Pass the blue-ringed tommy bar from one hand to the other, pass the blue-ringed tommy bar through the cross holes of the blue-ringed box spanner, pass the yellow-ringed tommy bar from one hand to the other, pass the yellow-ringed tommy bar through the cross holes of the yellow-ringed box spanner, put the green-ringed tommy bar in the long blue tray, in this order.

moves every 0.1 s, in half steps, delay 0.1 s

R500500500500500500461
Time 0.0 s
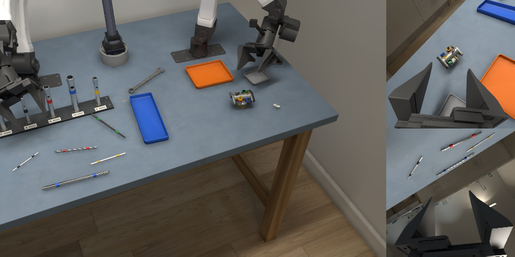C545 R404718466552548429585469542075 L556721537471557423422533553075

R506494501501494504500
R517484502503486508500
R524472501504476515500
R529464505504468518500
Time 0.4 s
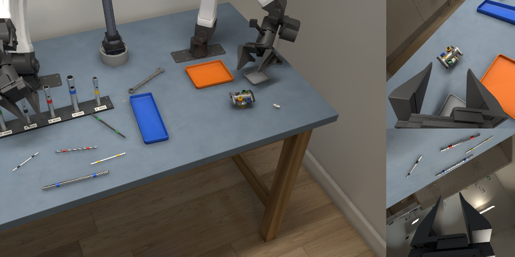C545 R405717466554551433584471546036 L556721537471557423422533553075

R531462507503464520500
R529464508504464522500
R528466506503464523500
R525470503502462522500
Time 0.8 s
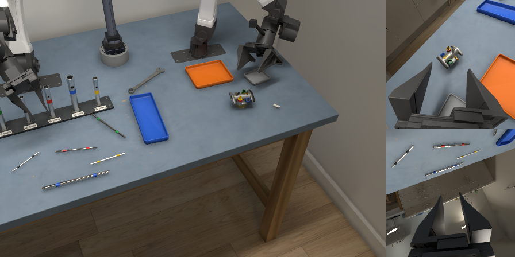C545 R411710467560560447575481563036 L556721537471557423422533553075

R524476499500462520500
R521480494501462517500
R520486490501460517500
R519490485501460517500
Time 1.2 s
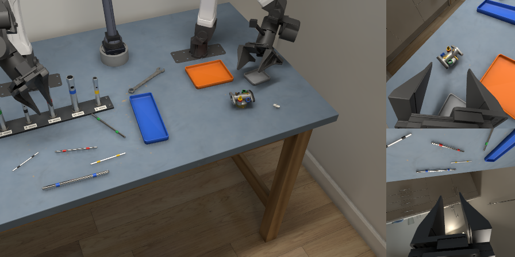C545 R415706467563568462560489579036 L556721537471557423422533553075

R520496480498460517500
R520500474498460514500
R519506470498460514500
R520512464498458514500
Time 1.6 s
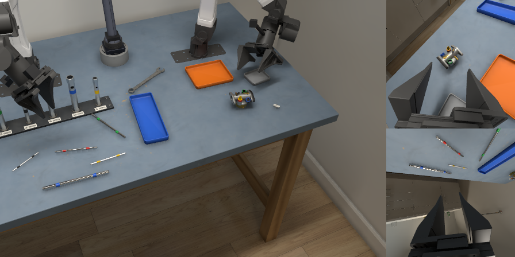C545 R418705462563574477539495592036 L556721537471557423422533553075

R518520461497458512500
R517526456497460510500
R514530453497460510500
R515536450499458508500
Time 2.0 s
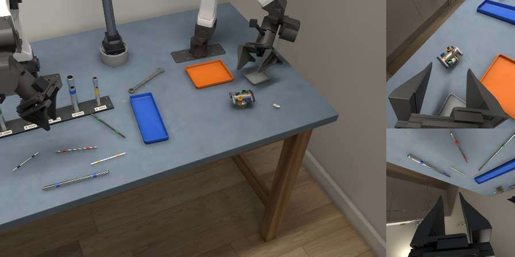C545 R421709455561579492514499599036 L556721537471557423422533553075

R509542447499458508500
R505550445498458507500
R504556446498460507500
R499564447498460507500
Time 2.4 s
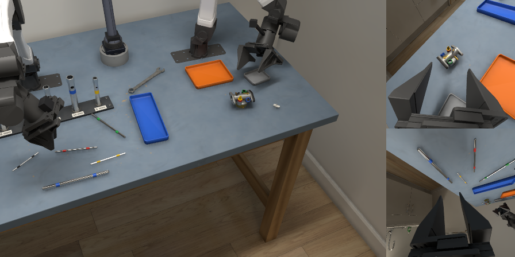C545 R422717444557582506487501599036 L556721537471557423422533553075

R503568455498462504500
R510570464498464504500
R514562479500474503500
R511550491498488501500
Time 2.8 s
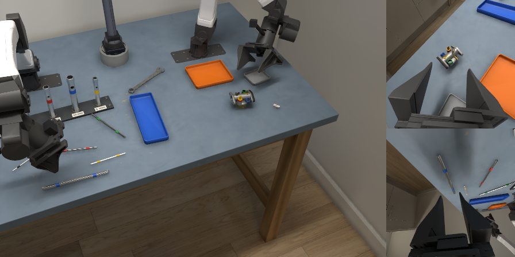C545 R424729436552584518464503593036 L556721537471557423422533553075

R511532501
R508520504
hold
hold
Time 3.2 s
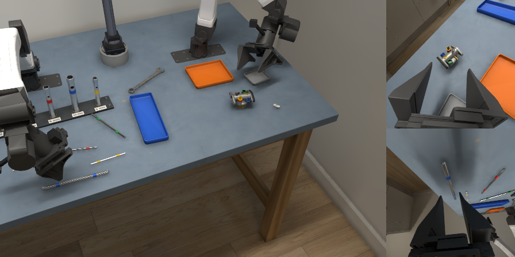C545 R425734436551584519461503592036 L556721537471557423422533553075

R502506503
R509520505
R516538508500500497500
R517548509502500496500
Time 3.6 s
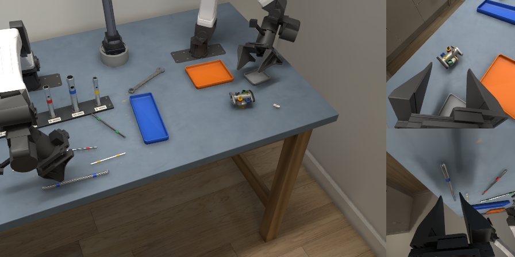C545 R426736437551584519461503592036 L556721537471557423422533553075

R516548510503500498500
R515536506
R512530503
R508524504
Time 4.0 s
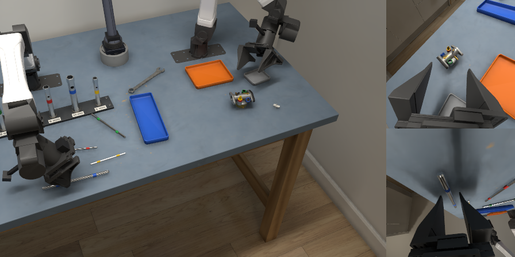C545 R429744438552583520461503592036 L556721537471557423422533553075

R504516505
hold
R504514505504500499464
hold
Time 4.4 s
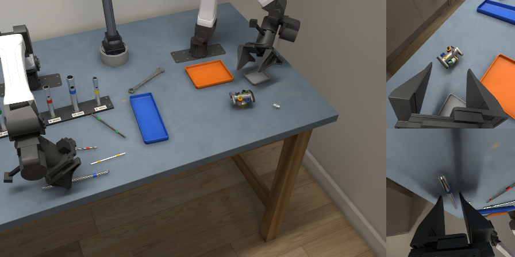C545 R429744438552583519461503592034 L556721537471557423422533553075

R507514502
hold
hold
hold
R506492501500500500500 L487498487501506494461
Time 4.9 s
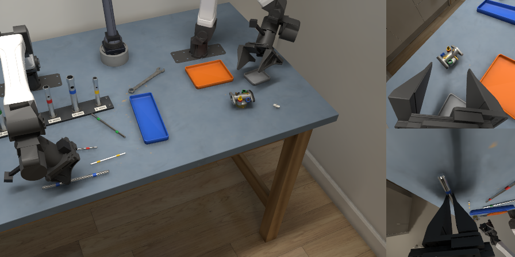C545 R429744438553583520461502592009 L556721537471557423422533553075

R508468501 L472494471502514486500
R513446507501504502500 L455488456501522476500
R524434517501510504500 L446484448499524473500
R542432538501518507500 L440482446498526471500
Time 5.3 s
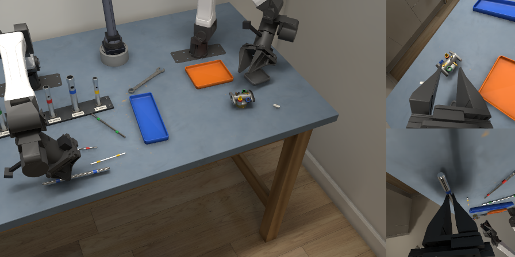C545 R430740439551583521462499593009 L550719531470560426432540561036

R559434556502526509500 L435482447498528471500
R567440569506532508500 L434480448496528472500
R569446575509536508500 L432478446493528472500
R568450577509538505500 L431478448492528471500
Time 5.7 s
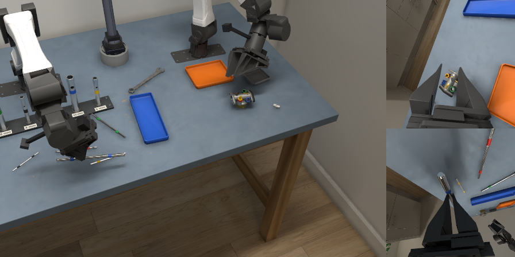C545 R440730450548586515479494598009 L538716521468564430452552571036

R565450579508538504500 L430478450491528472500
R561450581508538501500 L426478451489528473500
R558450584507538499500 L422476452487528474500
R556450588508538497500 L417476453487530474500
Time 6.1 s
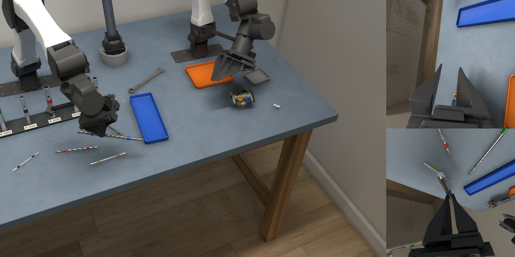C545 R452723465548587509504487599009 L525712512466566433476563574036

R556452591508536494500 L414476455486530476500
R552456589510536490500 L408476460487530477500
R548460587511536489500 L399478465486530478500
R542462586513536487500 L392476473486532478500
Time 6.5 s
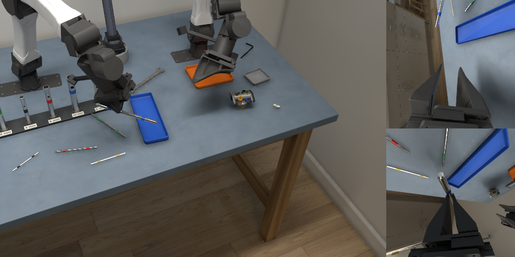C545 R461716482551586504527480594009 L508708504463566434501571571036

R541464585513534487500 L391476478484532480500
R532466574512528486500 L394478482484528482500
R523470555509522488500 L402488485485524487500
R513478530 L430502486491516492500
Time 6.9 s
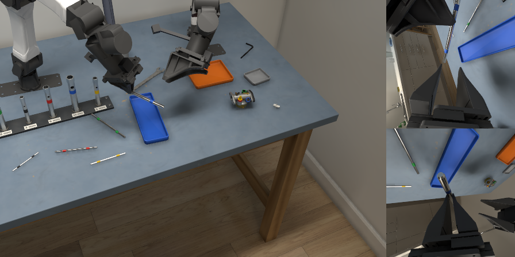C545 R467711497556583500544469584009 L488704500458564435522576561036

L460512485
R508488501 L483512488
R507488499498500494500 L494504492
hold
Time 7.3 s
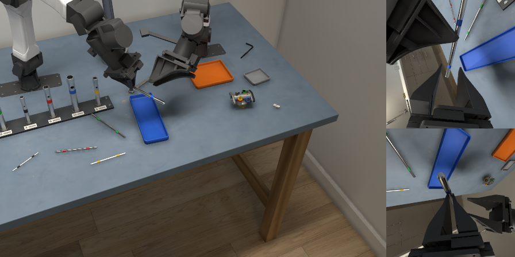C545 R468710499557582500547468582009 L481706498457563436527577558036

hold
L487512487501502502500
L477524474
L474530470501502504500
L479526473501502504500
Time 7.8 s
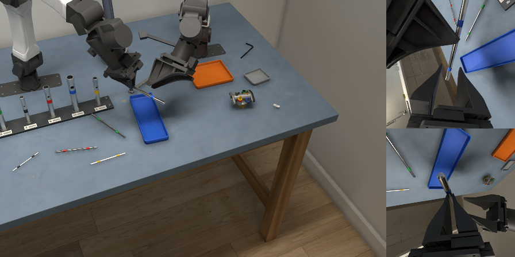C545 R468710500557582500547468582009 L479708496456564437528577558036

L483520478
L485518484500502503500
L487512490
hold
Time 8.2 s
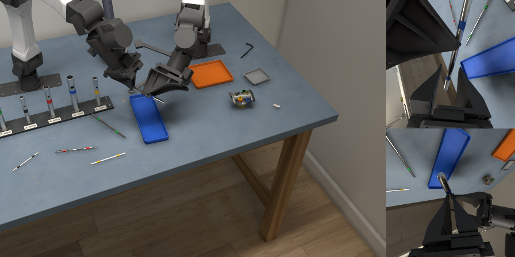C545 R468710500557582500547468582009 L476712492454563438527577558036

hold
L497502500503500500464
hold
L497502500
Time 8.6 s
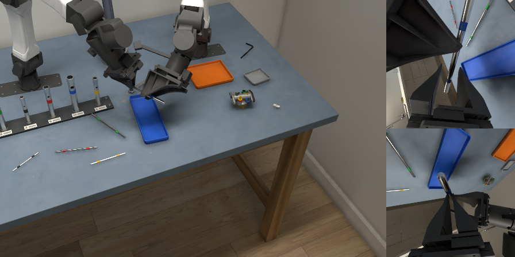C545 R468710500557582500547468582009 L475713491453563437526577558027

hold
hold
hold
R507488499498500494518
hold
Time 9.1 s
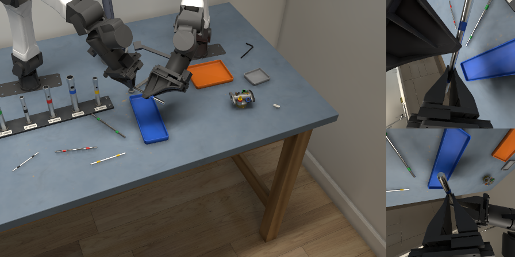C545 R468710499557582500547468582011 L475713491454563438526577558009

hold
hold
R497482500 L491498495497504502500
R486466498 L481494489491508507500
R471448495 L466482479484514515500
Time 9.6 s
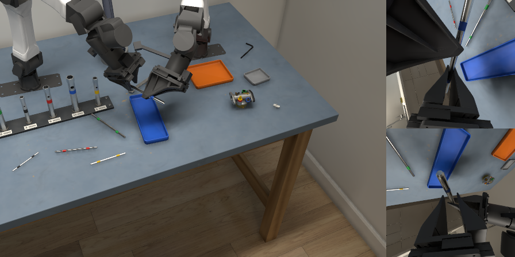C545 R467709499558582499547468582027 L475713491453563438527577558009

R456434486499496498500 L449468471476520521500
R439432471496490501504 L436460464471522525500
R425442460492484506500 L429458459470522526500
R411458448489478509500 L427460456471522528500
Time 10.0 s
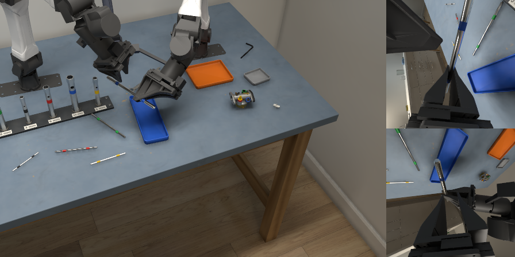C545 R460699497558581500545468584031 L468712487441551437524585547009

R406476444486472508500 L424464455472524529500
R404498446485470510500 L423472457472524529500
R406518452483468511500 L422480459474524528500
R412538460480468510500 L423492464475526527500
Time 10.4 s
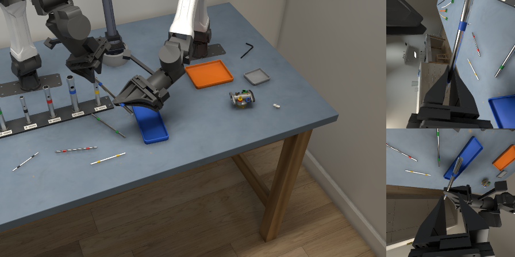C545 R443694486553585501532479592031 L455708479426530440514594530009

R414558468477466510500 L423504469475528527500
R424564478478470507500 L428520480474528523500
R442558484481476505500 L438536493472528517500
R463542491487486503500 L451540505473526511500
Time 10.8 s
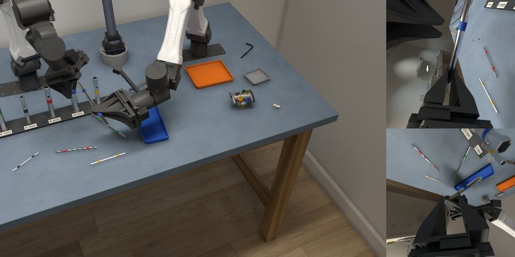C545 R427704480547588500513493599031 L441710473414510449503599515009

R481522495 L465534520475520507500
L474516525481512505500
L483494524
R497500500 L489482519492502503500
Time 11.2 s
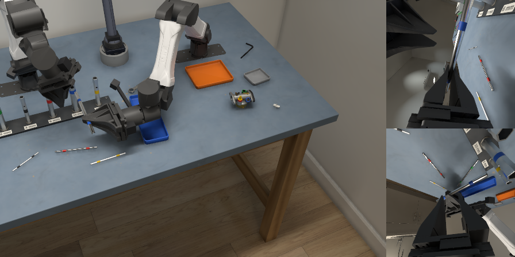C545 R423709478546589498506499600031 L434719475409501459500600502009

hold
L497484505
hold
hold
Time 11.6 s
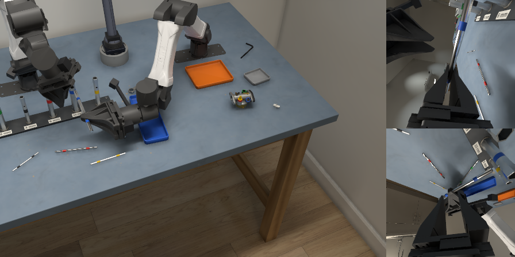C545 R423710478546589498506498600031 L433719477408500460500600501009

L492474503
L489468506
L488468507494498502500
L492472506492498503500
L495476504
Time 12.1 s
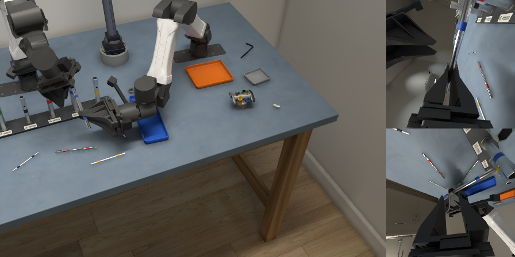C545 R423710478546589498506498600031 L432718478409500460500600500009

hold
L498476501494500502500
hold
hold
L497480505495500504500
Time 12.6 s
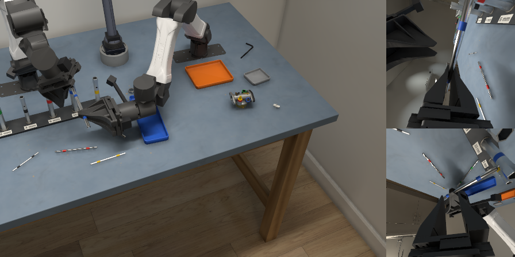C545 R423710478546589498506498600031 L431717478408500460500600500009

L495478509
L495478509
L497476505495500504500
hold
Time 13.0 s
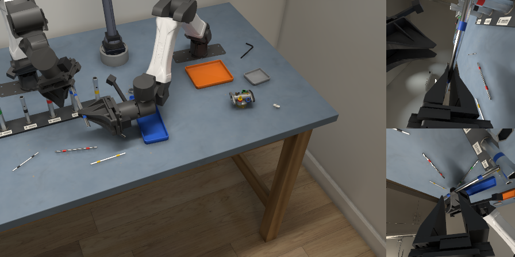C545 R423710478546589498506498600031 L431717479409500460500600500009

hold
L493478511
L491478517
L489478521495502504500
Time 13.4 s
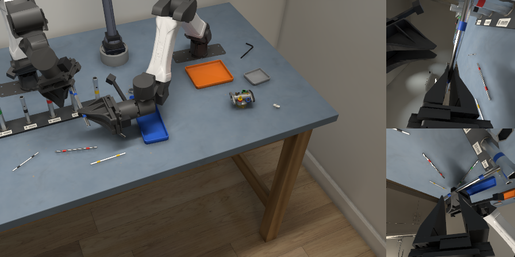C545 R423710478546589498506498600031 L431717480409500459500600500009

L490478520
L492480519
L491480517
hold
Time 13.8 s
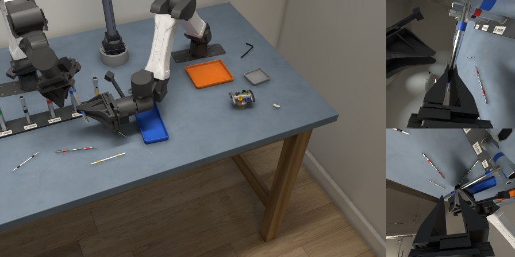C545 R423710478546589498506498600031 L429717483409500460500600500009

hold
L498480504
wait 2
L494478512
L490480520
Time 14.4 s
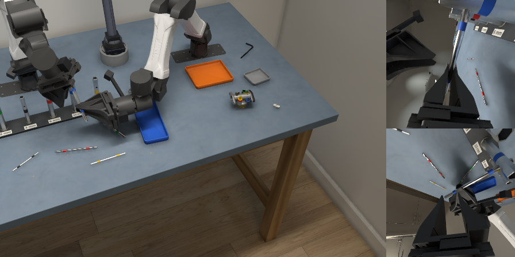C545 R423710478546589498506498600031 L429717484408500460500600500009

L487480528
L483482534
L482482539
L479482542
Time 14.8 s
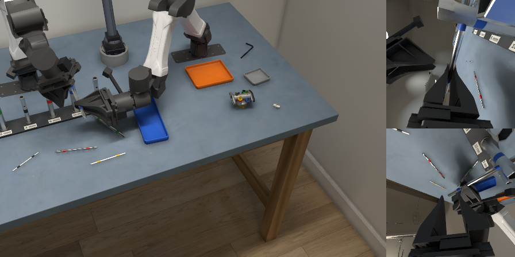C545 R423710478546589498506498600031 L427717488408500460500600500009

L479484544498500504500
L479486547
L478490550
L479492547498502501500
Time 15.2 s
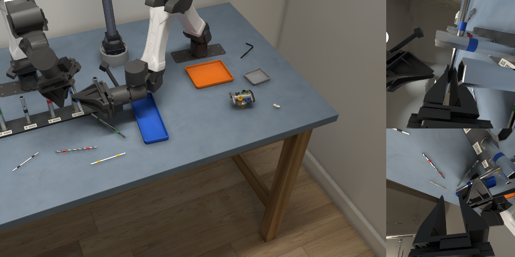C545 R423710478546589498506498600031 L423717496409500459499600501009

L485494532
hold
hold
L499492506
